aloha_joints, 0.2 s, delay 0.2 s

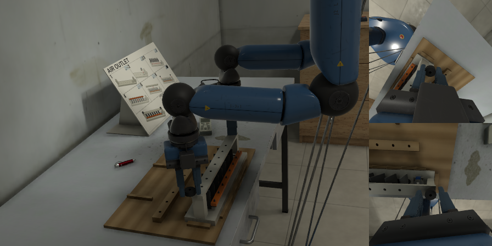R joints -28 -7 103 0 -97 -165, 356 -68 114, -1 0 -100, 22 -98 0, 40. L joints 16 -9 107 0 -98 101, 366 297 122, 0 0 -100, 90 44 0, 27. Torso joints 788. Base. Camera 40 1060 645, 36 -85 -39, -93 -34 -10
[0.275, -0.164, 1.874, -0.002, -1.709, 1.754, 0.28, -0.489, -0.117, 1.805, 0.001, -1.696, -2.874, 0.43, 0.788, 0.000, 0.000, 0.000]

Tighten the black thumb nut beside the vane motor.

[0.214, -0.192, 1.916, 0.005, -1.725, 2.559, 0.00, -0.489, -0.117, 1.805, 0.001, -1.696, -2.874, 0.43, 0.788, 0.000, 0.000, 0.000]
